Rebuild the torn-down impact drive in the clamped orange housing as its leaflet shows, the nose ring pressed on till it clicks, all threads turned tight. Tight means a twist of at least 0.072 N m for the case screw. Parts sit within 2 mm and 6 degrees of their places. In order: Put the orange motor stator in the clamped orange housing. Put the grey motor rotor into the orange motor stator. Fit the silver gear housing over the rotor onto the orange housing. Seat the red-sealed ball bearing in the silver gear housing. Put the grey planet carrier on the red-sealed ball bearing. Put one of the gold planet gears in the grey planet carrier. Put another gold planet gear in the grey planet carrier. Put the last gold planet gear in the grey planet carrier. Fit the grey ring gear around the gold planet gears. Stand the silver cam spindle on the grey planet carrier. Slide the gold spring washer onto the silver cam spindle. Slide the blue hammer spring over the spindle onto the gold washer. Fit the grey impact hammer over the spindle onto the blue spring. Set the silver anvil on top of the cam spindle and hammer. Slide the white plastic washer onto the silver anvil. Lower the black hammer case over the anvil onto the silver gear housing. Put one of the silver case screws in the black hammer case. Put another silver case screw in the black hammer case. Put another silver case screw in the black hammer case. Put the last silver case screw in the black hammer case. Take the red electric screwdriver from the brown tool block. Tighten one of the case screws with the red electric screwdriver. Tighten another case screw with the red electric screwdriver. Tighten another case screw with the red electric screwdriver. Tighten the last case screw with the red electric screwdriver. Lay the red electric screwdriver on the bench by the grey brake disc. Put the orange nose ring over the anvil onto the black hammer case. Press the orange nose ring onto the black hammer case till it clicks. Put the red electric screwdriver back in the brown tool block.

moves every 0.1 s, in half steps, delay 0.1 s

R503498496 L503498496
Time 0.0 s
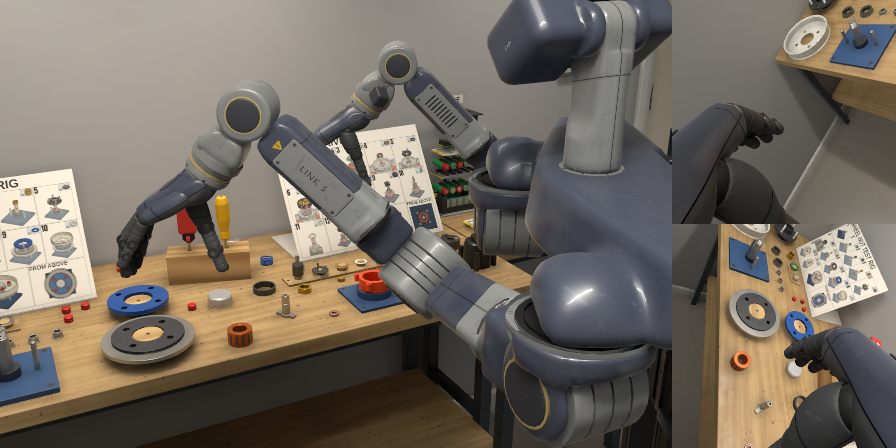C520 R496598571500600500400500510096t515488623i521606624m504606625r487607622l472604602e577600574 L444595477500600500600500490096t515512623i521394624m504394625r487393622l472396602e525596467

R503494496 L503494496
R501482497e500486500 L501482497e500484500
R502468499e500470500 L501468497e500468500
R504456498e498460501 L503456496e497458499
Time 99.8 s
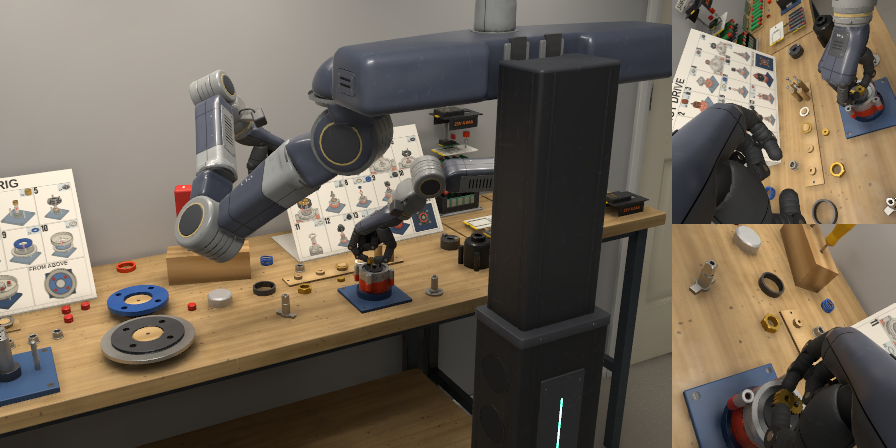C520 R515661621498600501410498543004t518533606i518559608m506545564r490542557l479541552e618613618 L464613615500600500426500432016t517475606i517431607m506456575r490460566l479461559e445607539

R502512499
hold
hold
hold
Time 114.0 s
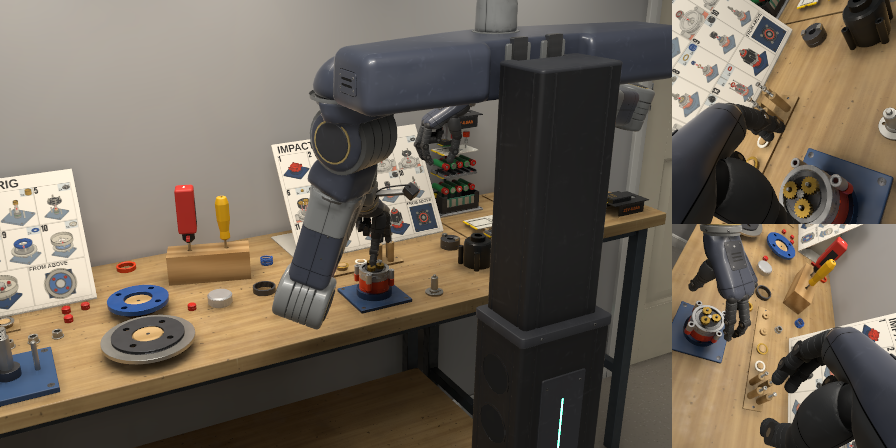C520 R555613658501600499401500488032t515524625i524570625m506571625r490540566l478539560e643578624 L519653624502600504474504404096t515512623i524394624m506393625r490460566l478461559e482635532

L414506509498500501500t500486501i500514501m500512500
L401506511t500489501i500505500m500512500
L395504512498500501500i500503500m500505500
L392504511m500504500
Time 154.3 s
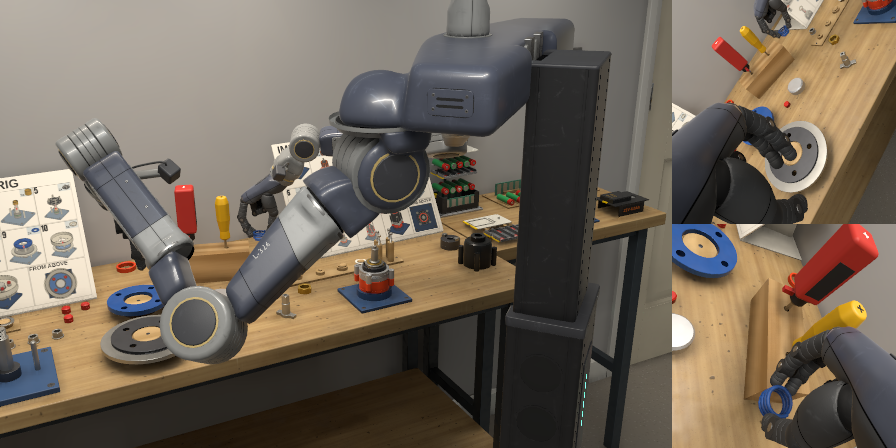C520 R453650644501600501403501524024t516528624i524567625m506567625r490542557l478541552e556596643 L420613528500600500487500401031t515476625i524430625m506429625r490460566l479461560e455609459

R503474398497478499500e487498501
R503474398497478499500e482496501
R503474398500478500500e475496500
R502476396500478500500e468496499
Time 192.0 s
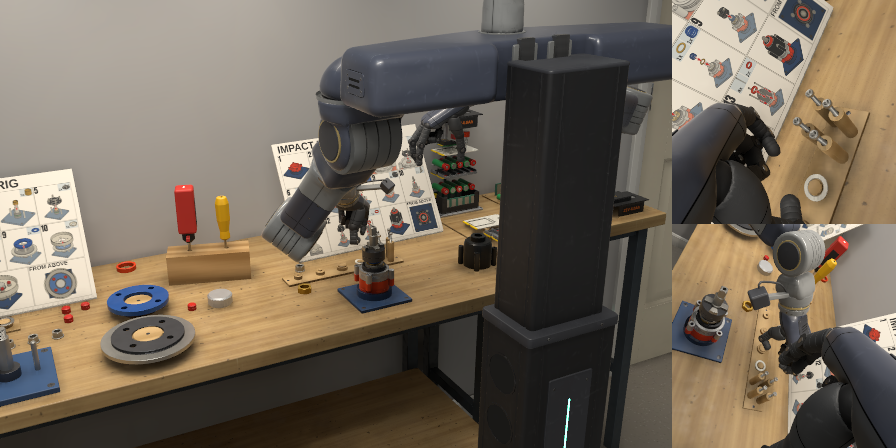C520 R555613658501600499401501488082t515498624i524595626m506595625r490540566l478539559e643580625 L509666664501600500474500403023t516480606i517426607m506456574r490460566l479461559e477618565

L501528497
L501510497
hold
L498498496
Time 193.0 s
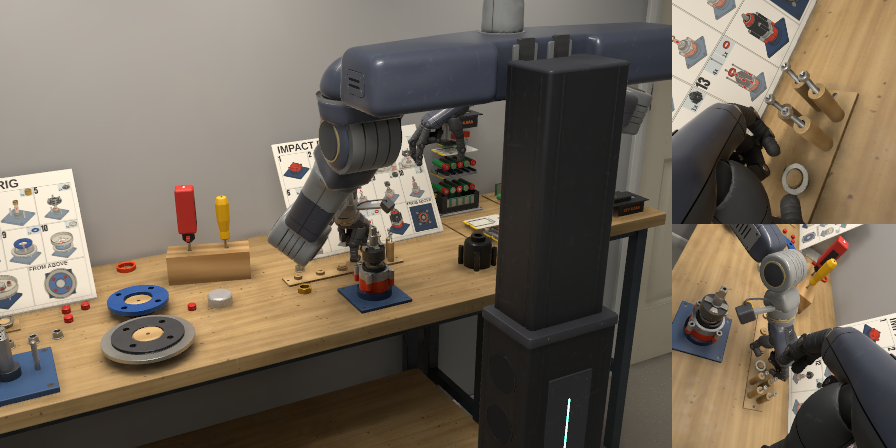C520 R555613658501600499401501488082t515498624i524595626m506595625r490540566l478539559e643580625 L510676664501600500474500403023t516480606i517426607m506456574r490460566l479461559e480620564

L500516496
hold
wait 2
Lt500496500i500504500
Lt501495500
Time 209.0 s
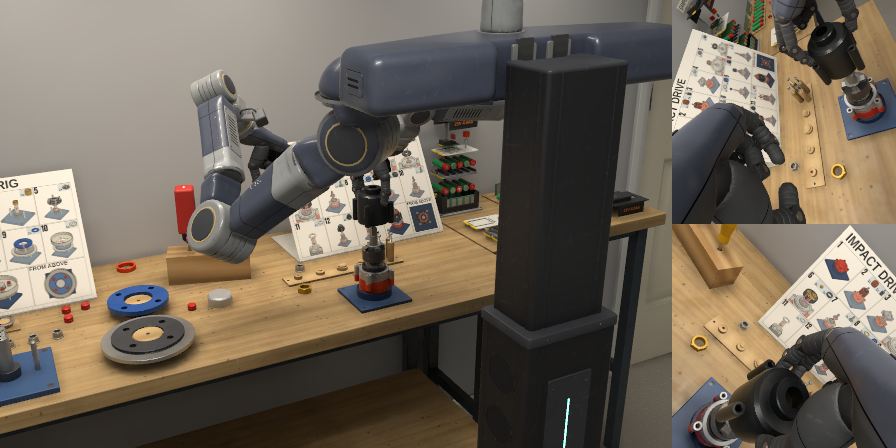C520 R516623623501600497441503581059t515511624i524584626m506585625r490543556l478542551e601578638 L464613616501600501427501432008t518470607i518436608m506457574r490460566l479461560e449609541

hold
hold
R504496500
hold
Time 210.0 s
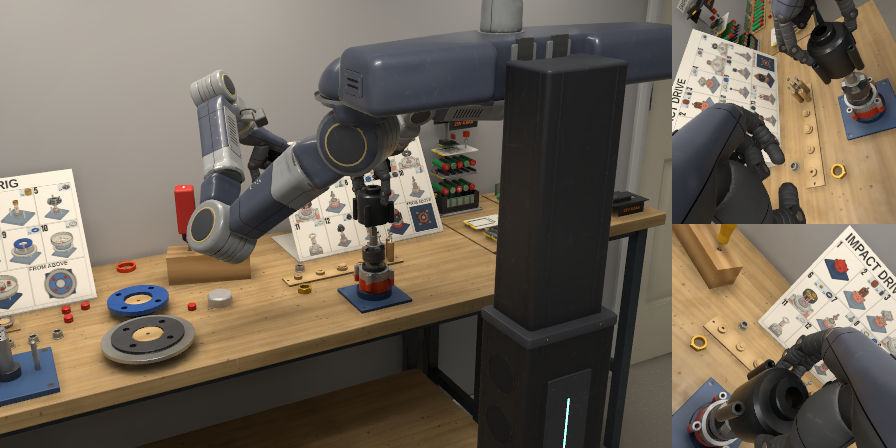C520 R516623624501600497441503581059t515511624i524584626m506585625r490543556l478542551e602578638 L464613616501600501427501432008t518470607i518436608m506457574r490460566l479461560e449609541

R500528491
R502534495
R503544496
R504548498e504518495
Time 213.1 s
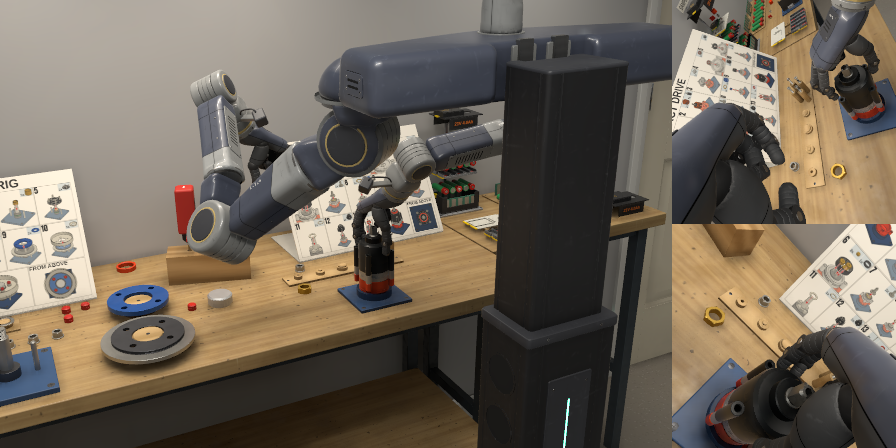C520 R516650623501600498441502581070t515505625i524590626m506590625r490543556l478542551e603591634 L464613616501600501427501432008t518470607i518436608m506457574r490460566l479461560e449609541

Rr500499503l501498505
R501498497r500501504
Rl501499504
Rr500500503l500500502
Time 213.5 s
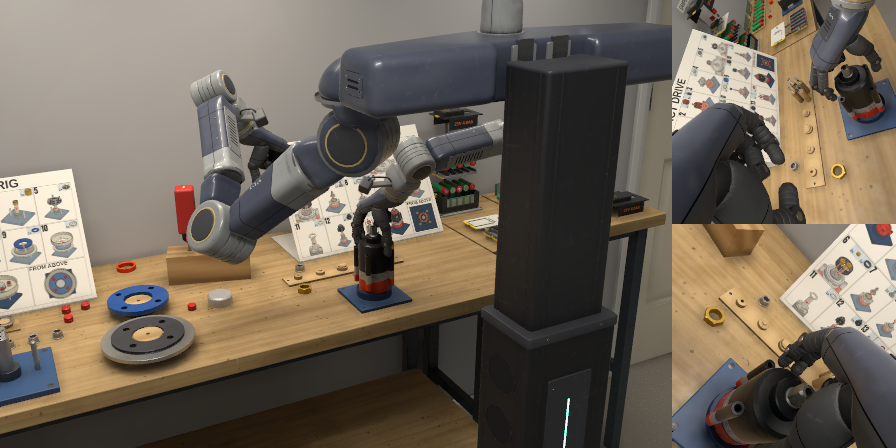C520 R516650623501600498441502581076t515501625i524592625m506592625r490541562l479539557e603591634 L464613616501600501427501432008t518470607i518436608m506457574r490460566l479461560e449609541

R502494499
R502490499r500500502l500500501
R502480499r500499501
R502464499r500499501
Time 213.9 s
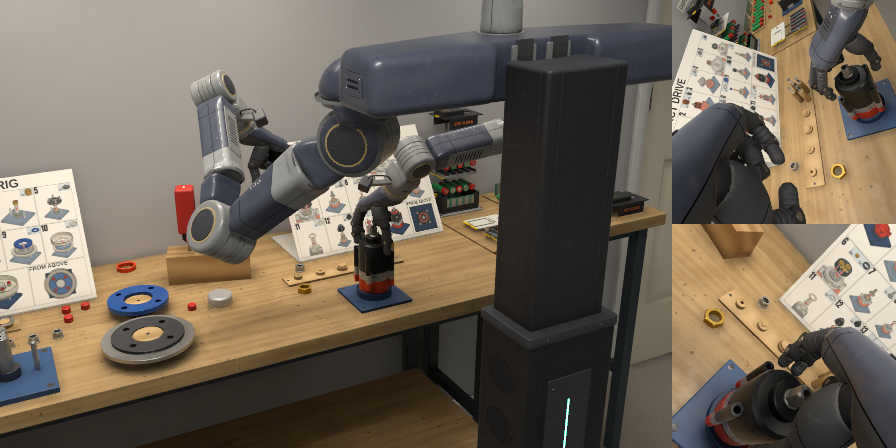C520 R516649623501600498441502581076t515501625i524592625m506592625r490541565l478539559e603591635 L464613616501600501427501432008t518470607i518436608m506457574r490460566l479461560e449609541

R502450499e495474507
R502446499e496470509
R502448499e495472507
R502452499
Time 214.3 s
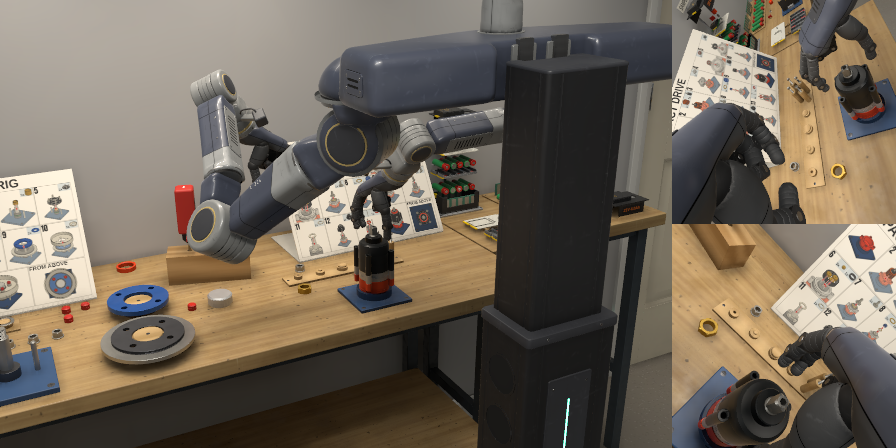C520 R516639623501600498441502581076t515501625i524592625m506592625r490540566l479539560e603586636 L464613616501600501427501432008t518470607i518436608m506457574r490460566l479461560e449609541

R502466499
R502484499
hold
hold
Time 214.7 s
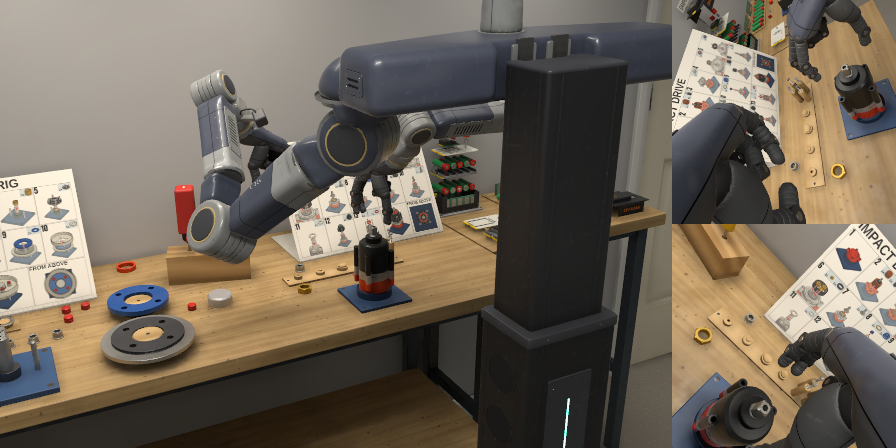C520 R516632623501600498441502581076t515501625i524592625m506592625r490540566l479539560e602583637 L464613616501600501427501432008t518470607i518436608m506457574r490460566l479461560e449609541

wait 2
Ri500501500
Rt500499500i499503501m500494499
Rt500495500i496507500m499474491
Rt500490499i493510499m499459473
Rt500489498i493510498m500464459
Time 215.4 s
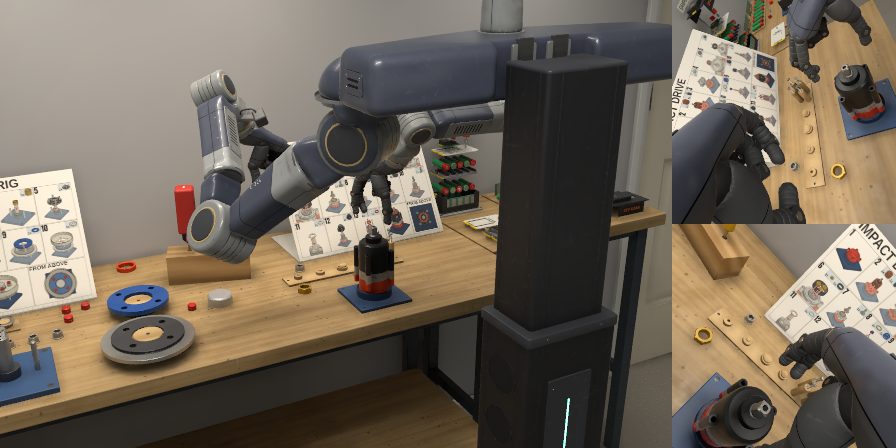C520 R516632623501600498441502581075t515499625i523596626m505582623r490540566l479539560e602583637 L464613616501600501427501432008t518470607i518436608m506457574r490460566l479461560e449609541

Rm501479462
Rm501493478
Rm501498491
Rt500499500
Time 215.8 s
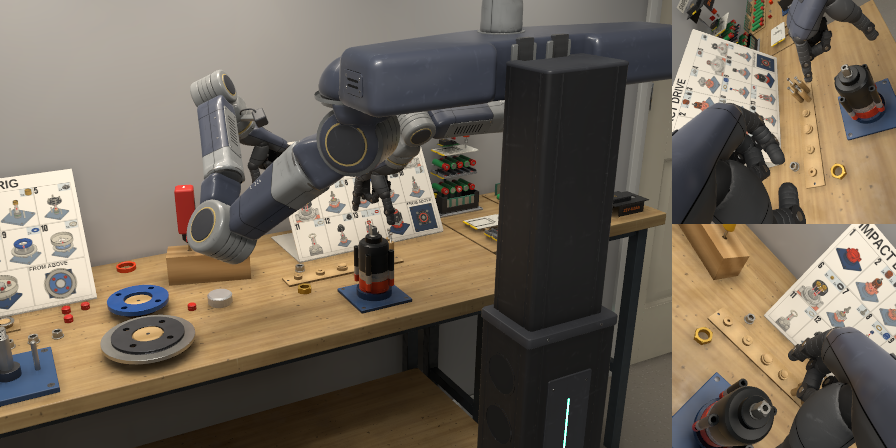C520 R516632623501600498441502581071t515489623i516606624m506544577r490540566l479539560e602583637 L464613616501600501427501432008t518470607i518436608m506457574r490460566l479461560e449609541

hold
hold
hold
R504502511503498501500t500512502i499494502
R506504524503496501500t500517501i499488502
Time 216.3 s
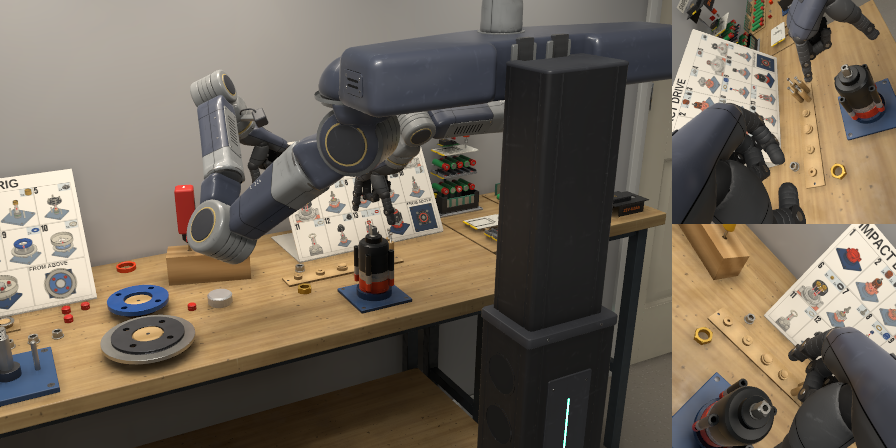C520 R516632624501600498441502581072t515488623i516606624m506544575r490540566l479539560e602583637 L464613616501600501427501432008t518470607i518436608m506457574r490460566l479461560e449609541

R507504528501496502500t500516497i500488501
R507502528501494502500t500511491i500489496
R507504533501494502500t501512483i500490490
R508504539502494504500t501510486i501487483e529494498
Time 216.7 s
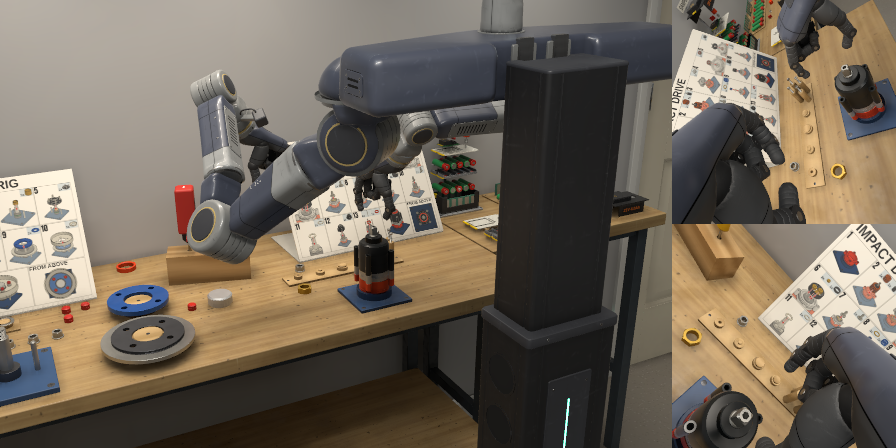C520 R517633630500600500438500578042t515509618i515588623m506544575r490540566l479539560e607583637 L464613616501600501427501432008t518470607i518436608m506457574r490460566l479461560e449609541

R507506542504492503500t501511491i501489486
R508506544504492503500t501510497i501490492
R508506544502494504500t501512499i501490498
R508504544502494504500t500505500i500496500
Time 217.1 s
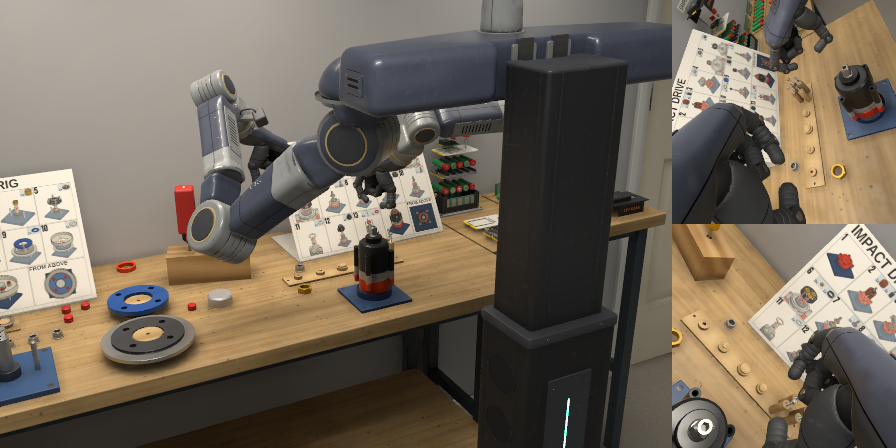C520 R518635640498600501434498575021t517523606i516573607m506544575r490540566l479539560e613582636 L464613616501600501427501432008t518470607i518436608m506457574r490460566l479461560e449609541

R508506544504492503500t499499499i500499499m500500499r500500499l500500499
R508506544504492503500t499494500i500497500r500500501l501500500e517494498
R507508542502492504500t501500500i500496500r500500501
R508510544502494504500i500496501
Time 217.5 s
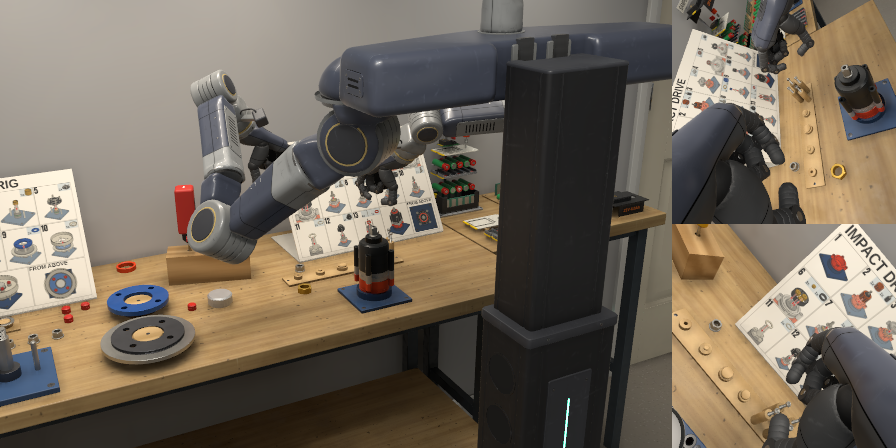C520 R519636650496600503430495571018t516523606i517568607m506544574r490540566l479539559e619582635 L464613616501600501427501432008t518470607i518436608m506457574r490460566l479461560e449609541

R507514542504494503500t501504500i501497500m500500501
R506516540503494501500t500504500i500498500
R506520536501494502500
R505524529502494504500t500501499i500497499m500500499r500500499
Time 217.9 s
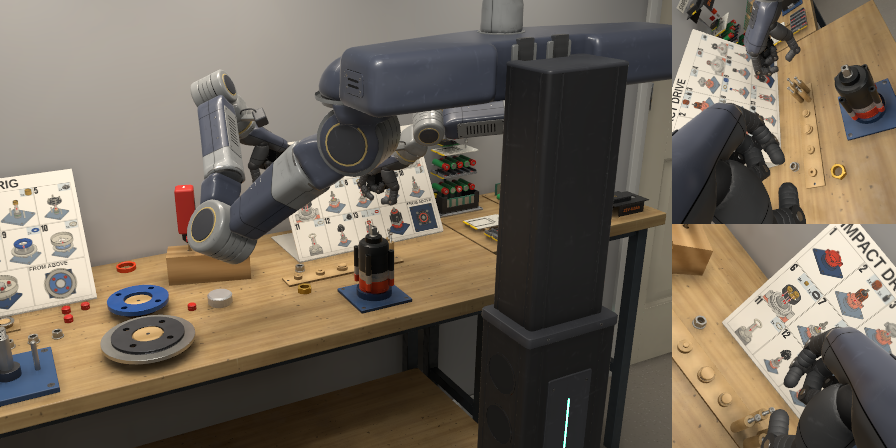C520 R520640660495600504426493567011t517528606i518565607m506544574r490540566l479539560e621582634 L464613616501600501427501432008t518470607i518436608m506457574r490460566l479461560e449609541

R505530522t500504498i501493497m500500497r500500497l500500498e501510497
R506536515503498501500t500499500i500499500m499500500r499500500l499500500e496512497
R503538510t500504499i500497499m500500499r500500499l500500499e495518496
R502536508500498500500t500499502i499504502m500500502r500500501l500500501
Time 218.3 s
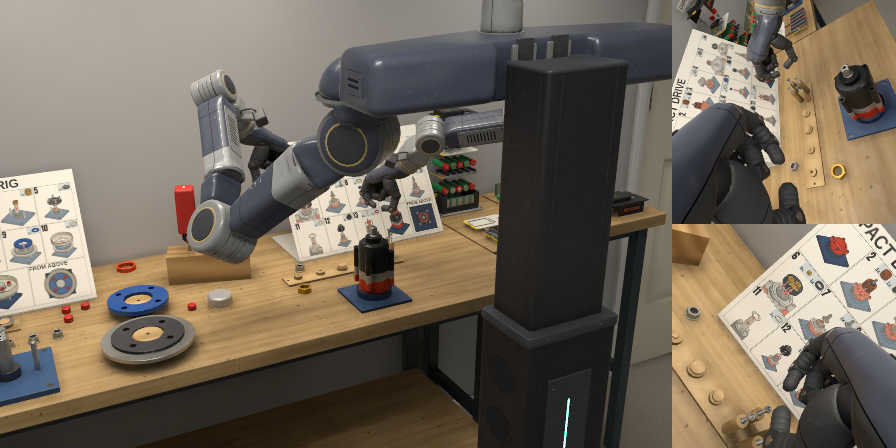C520 R521647665494600505424492565008t517530605i518561606m506543573r490540565l479539559e622585634 L464613616501600501427501432008t518470607i518436608m506457574r490460566l479461560e449609541

R503530505t500500501r500500501
R502528499
R501524497t500499500
R501522497
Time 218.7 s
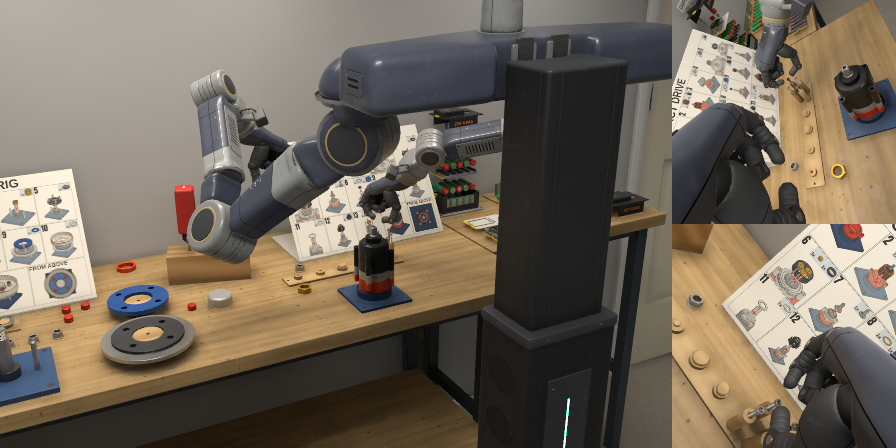C520 R521655666494600505424492564009t517530606i518564608m506543574r490540566l479539560e621589632 L464613616501600501427501432008t518470607i518436608m506457574r490460566l479461560e449609541

hold
R501502497
hold
hold
R501520497
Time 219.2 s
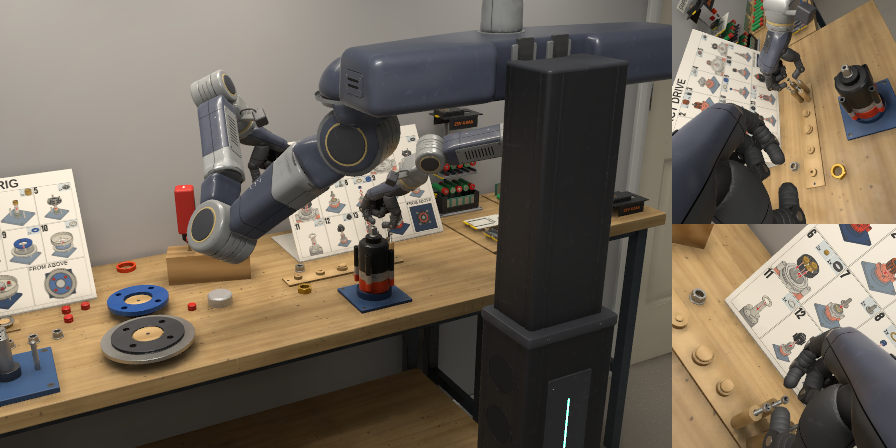C520 R521657666494600505424492564009t517530606i518564608m506543574r490540566l479539560e621591632 L464613616501600501427501432008t518470607i518436608m506457574r490460566l479461560e449609541

R502542495e492522493
R502544495e492522493
R501534497e492520493
R502520499e495510496
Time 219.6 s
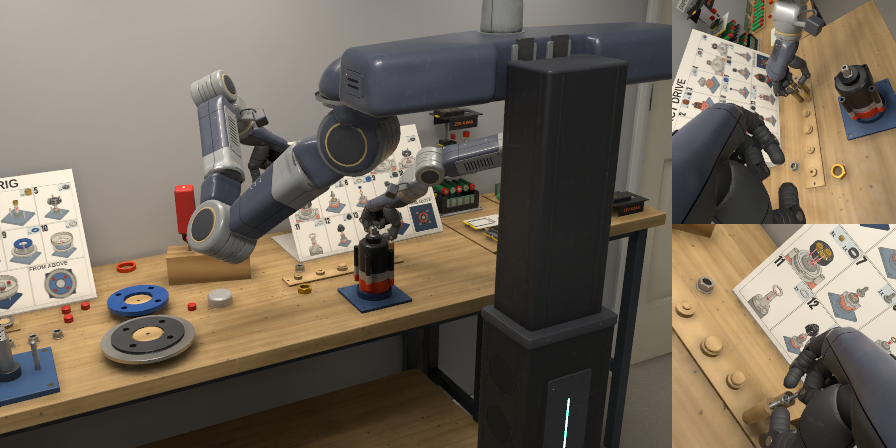C520 R521665665494600505424492564009t517530606i518564608m506543574r490540566l479539560e620594631 L464613616501600501427501432008t518470607i518436608m506457574r490460566l479461560e449609541

Re497502499
hold
hold
Rt500505500i500495500
hold
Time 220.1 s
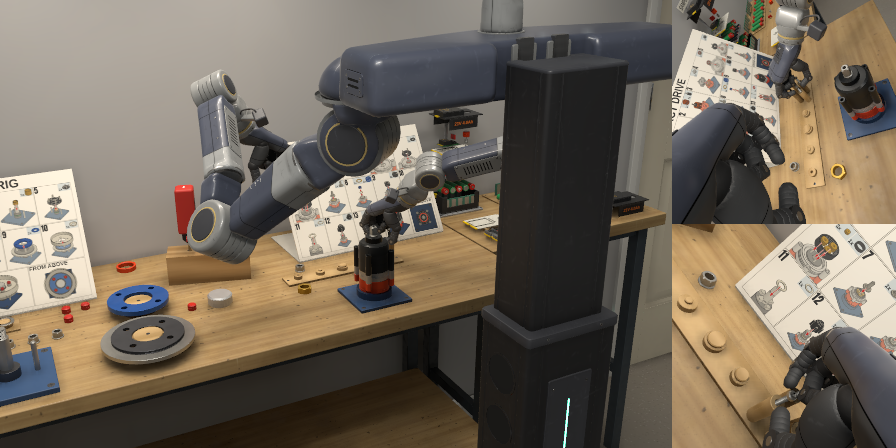C520 R521667665494600505424492564009t517530606i518564608m506543574r490540566l479539560e619596630 L464613616501600501427501432008t518470607i518436608m506457574r490460566l479461560e449609541

Ri501495500
Ri501495500
Rt500501500i501495500
Rt500501500i500495500
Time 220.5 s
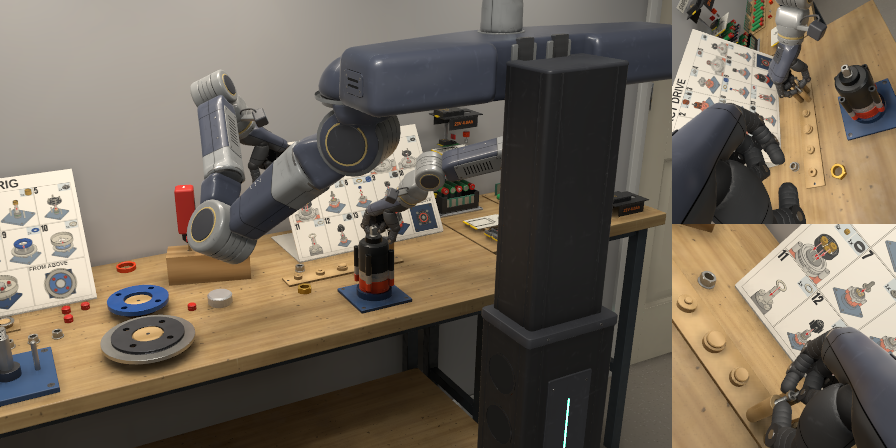C520 R521667665494600505424492564001t517535606i519558608m506543574r490540566l479539560e619596630 L464613616501600500427501432008t518470607i518436608m506457574r490460566l479461560e449609541

Rt500502500i500495499
Rt500503500i500496499
Rt500504500
Rt500500499i500499499
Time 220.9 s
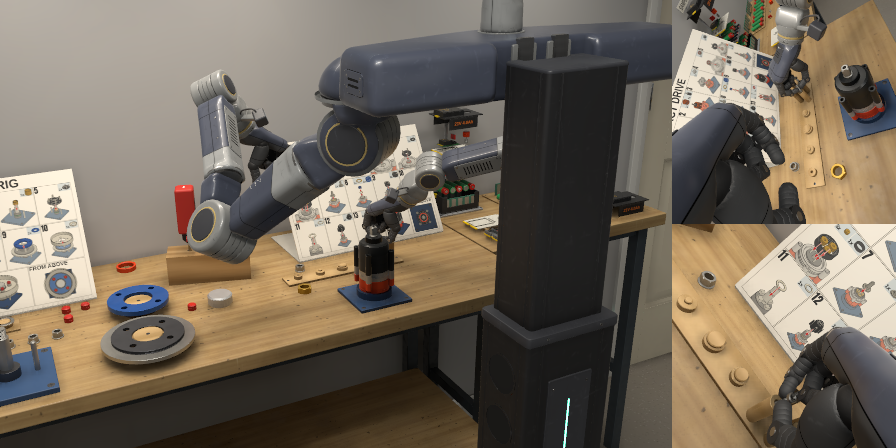C520 R521667665494600505424492564000t517537607i519553608m506543574r490540566l479539560e619596630 L464613616501600501427501432008t518470607i518436608m506457574r490460566l479461560e449609541

Rt501501498i501497498m500500497r500501498l500500498
Rr500500497l501500497
Rt501503499i501496499m500500497r500500497
Rt500502499i500497499m500500497r500500497l501500497
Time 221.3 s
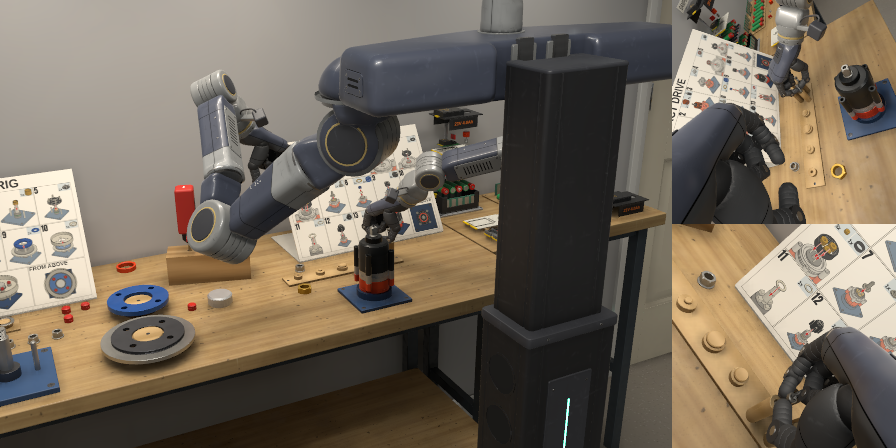C520 R521667665494600505424492564000t518537606i519553607m506543572r490540564l479539557e619596630 L464613616501600500427501432008t518470607i518436608m506457574r490460566l479461560e449609541

R503492496m500500497
R503484496r500501498l500501499
R501470497l500501499
R501454497
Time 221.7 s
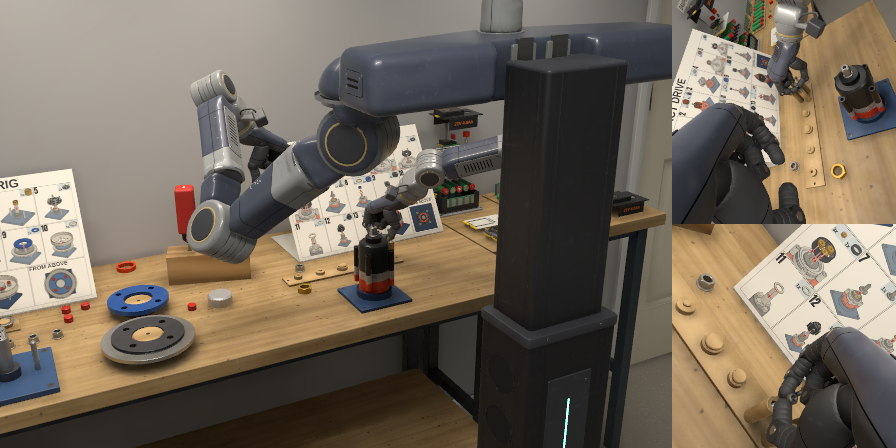C520 R521664665494600505424492565000t518537606i519552608m506543569r490541561l479540555e620595630 L464613616501600500427501432008t518470607i518436608m506457574r490460566l479461560e449609541

R502444499e505466513
R502440499e503462514
R500434491500498500500e507460512
R498426476500492500500e510458510
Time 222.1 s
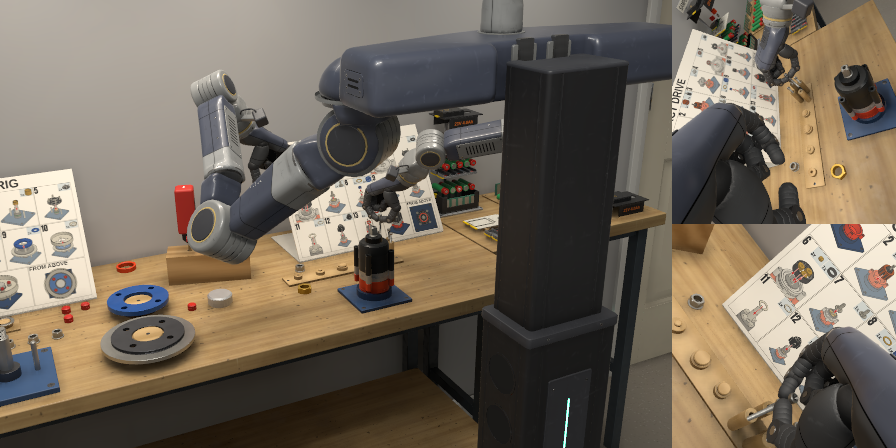C520 R521650665493600505424492564000t518537606i519552608m506543568r490541561l479540555e622587633 L464613616501600500427501432008t518470607i518436608m506457574r490460566l479461560e449609541

R498434451500484500500e513464507
R498454421500476500500e517474502
R497472403500470500500e513484499
R495480400498468501500e509488500
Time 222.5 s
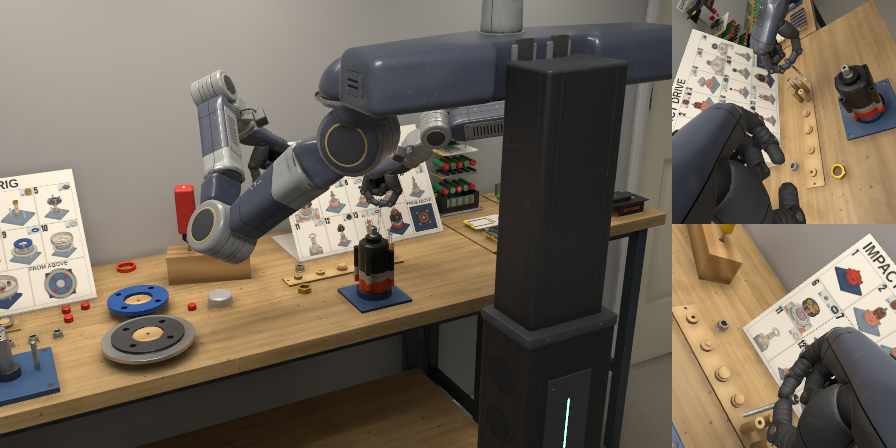C520 R521640652493600505415491553000t518537606i519552608m506543568r490541561l479540555e625581634 L464613616501600500427501432008t518470607i518436608m506457574r490460566l479461560e449609541

R496484411498472501500e503490501
R496488427498478501500e499490503
R499492453500486500500
R500496479
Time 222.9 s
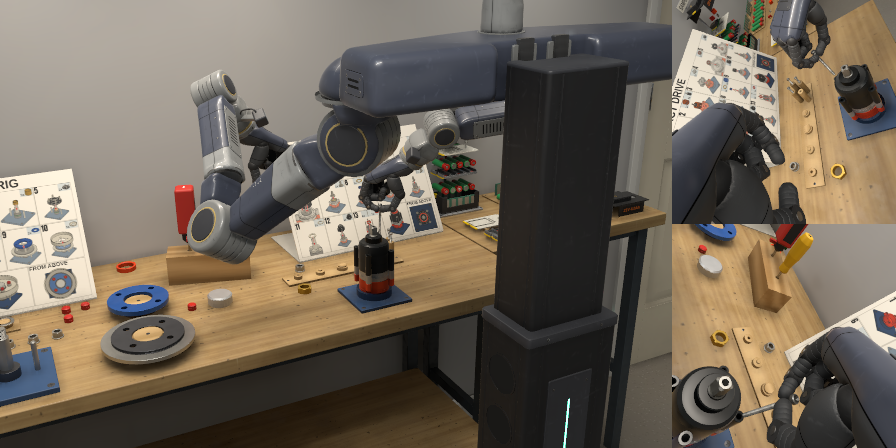C520 R519637635491600503407491536000t518537606i519552608m506543568r490541561l479540555e626579634 L464613616501600501427501432008t518470607i518436608m506457574r490460566l479461560e449609541

hold
hold
hold
R497504495507500496500
R496510493513500491500
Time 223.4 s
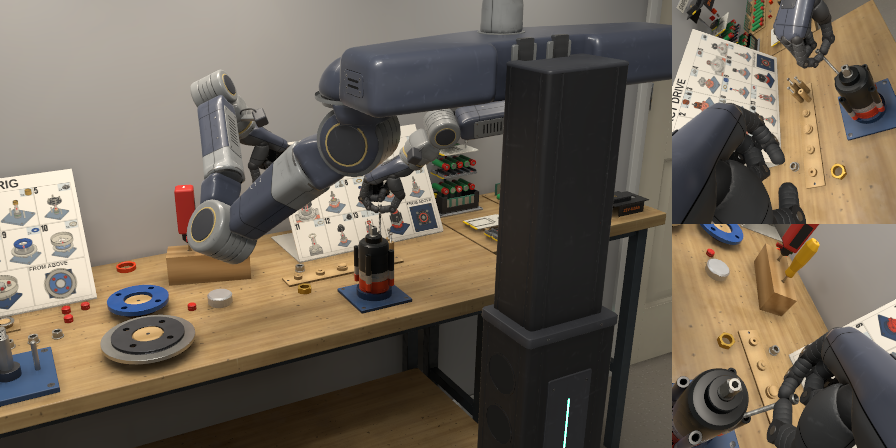C520 R519637633492600503407491535000t518537606i519552608m506543568r490541561l479540555e626579634 L464613616501600500427501432008t518470607i518436608m506457574r490460566l479461560e449609541

R498514492511498491500
R500514496507498496500
R501518497504500498500
R503522496t500503499m500500501
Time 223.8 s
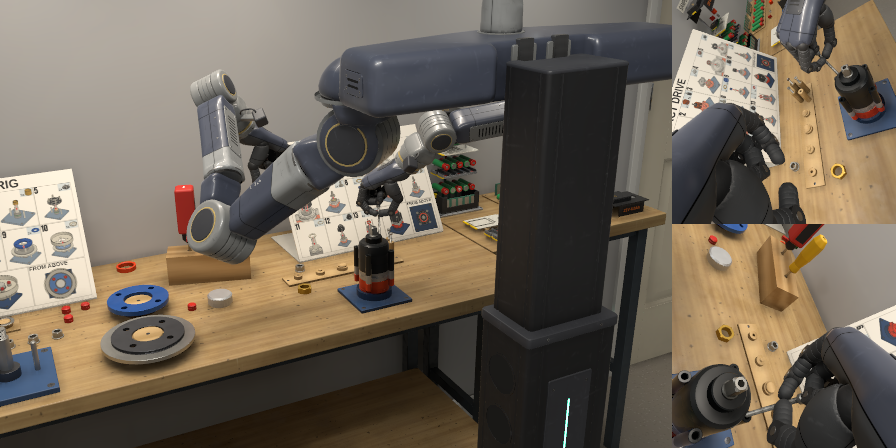C520 R518639633496599511406493533000t517536606i519551607m506544567r490541561l479540555e622580635 L464613616501600501427501432008t518470607i518436608m506457574r490460566l479461560e449609541

R504522495t500504499i500498499m500500501r500501499
Ri501498499m500499501r500501498l500500499
Rt501506498i501497499m500499501l500501498
Rm500499501r500501498
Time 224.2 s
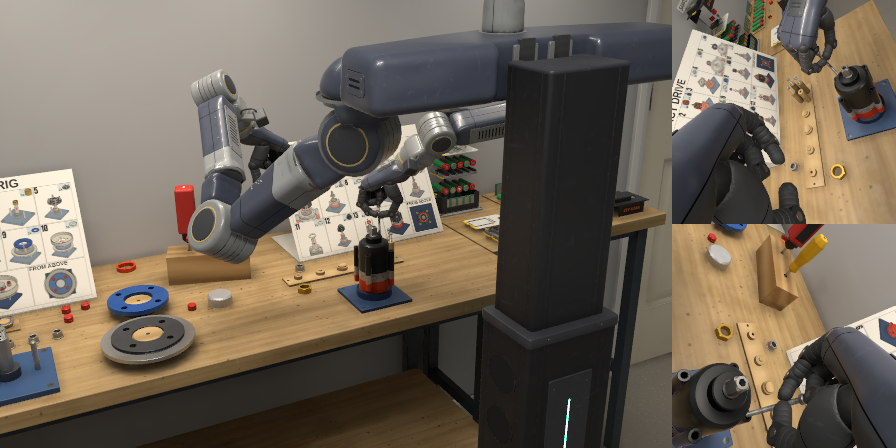C520 R518639633496599511406493533000t517535606i520550607m506545564r490542560l479540554e622580635 L465613616501600501427501432008t518470607i518436608m506457574r490460566l479461560e449609541

R503520496m500499501r499501498l500501498
R503534496i500498498m500499500r499501498
R503548496
R506560494i500499499
